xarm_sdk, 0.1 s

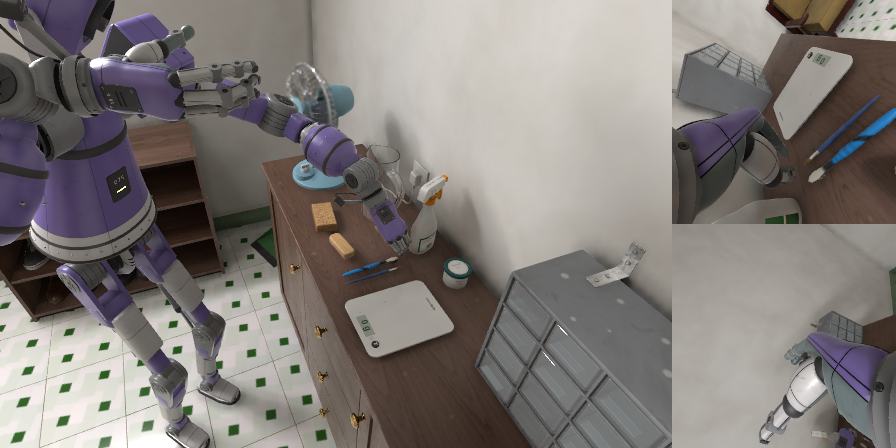R 446 -83 660, 30 94 12, 94 -27 -20, 96, tips 15 -12 123, 21 106 124, 4 106 125, -13 107 122. L 610 299 70, 28 29 -91, -72 70 0, 7, tips 15 -30 124, 16 -61 125, 6 -44 73, -10 -40 65. Camera 789 -493 820, -31 70 -64, 91 41 0
right.set_servo_cartesian([446.4, -82.8, 659.8, -58.3, -76.3, -48.7])
right.set_gripper_position(850)
right.move_thumb(14.9, -12.0, 123.1)
right.move_index(21.1, 105.6, 124.2)
right.move_middle(3.9, 106.3, 125.3)
right.move_ring(-12.5, 106.7, 121.6)
left.set_servo_cartesian([610.4, 299.2, 70.1, -179.8, 23.8, -134.1])
left.set_gripper_position(63)
left.move_thumb(15.3, -30.2, 123.8)
left.move_index(15.7, -61.0, 124.7)
left.move_middle(6.1, -43.7, 73.3)
left.move_ring(-9.9, -40.2, 65.4)

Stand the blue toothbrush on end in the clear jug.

right.set_servo_cartesian([446.4, -82.7, 659.7, -58.3, -76.3, -48.7])
left.set_servo_cartesian([610.5, 299.3, 69.1, -179.8, 23.8, -134.1])
left.set_gripper_position(92)
left.move_thumb(15.3, -28.7, 124.5)
left.move_index(14.9, -64.6, 125.3)
left.move_middle(6.5, -43.7, 74.3)
left.move_ring(-9.9, -40.2, 66.3)
